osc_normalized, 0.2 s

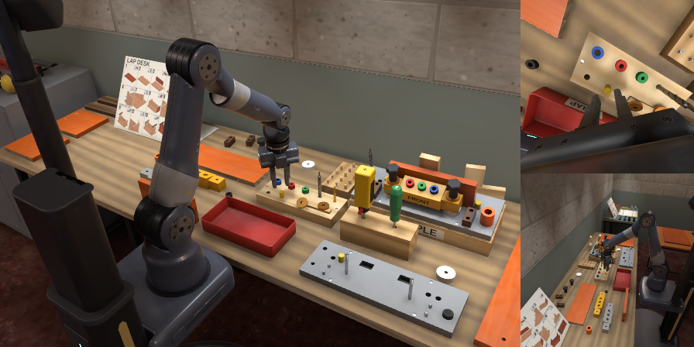R 467 -44 89, 0 0 -100, 72 -70 0, 27. Base. Camera -488 -740 899, 65 53 -55, 58 -81 -9

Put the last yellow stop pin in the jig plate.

[0.003, -0.004, -0.083, 0.000, 0.000, 0.000, 0.50, 0.000, 0.000, 0.000]
